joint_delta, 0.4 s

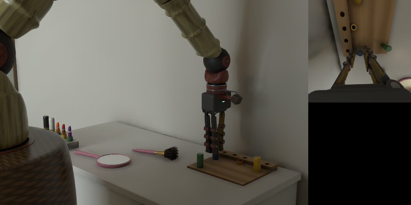R joints 3 44 28 63 0 45 -93, 744 -42 50, 1 -1 -100, -100 0 -1, 28. Torso joints 248. Base. Camera -308 -874 477, 67 71 -21, 73 -69 -1

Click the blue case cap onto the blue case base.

R500500501501499498500472 B500500500
